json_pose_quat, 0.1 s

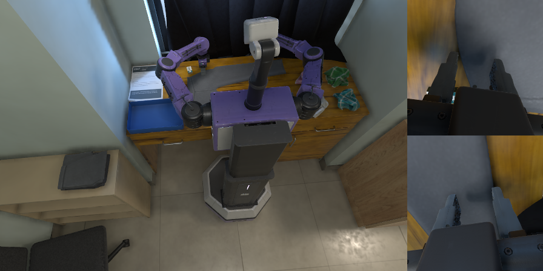R 632 -209 34, 0 0 -100, 100 0 0, 45. L 598 182 35, 0 0 -100, -100 -2 0, 45. Base. Camera -494 203 1179, 47 1 -88, -7 -100 -4
{"right": {"position": [0.632, -0.209, 0.034], "rotation": [0.001, -0.706, -0.709, 0.000], "gripper": 0.045}, "left": {"position": [0.598, 0.182, 0.035], "rotation": [0.001, 0.712, -0.702, 0.001], "gripper": 0.045}, "base": [0.000, 0.000, 0.000]}

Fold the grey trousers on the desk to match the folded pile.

{"right": {"position": [0.632, -0.209, 0.031]}, "left": {"position": [0.595, 0.182, 0.032]}}
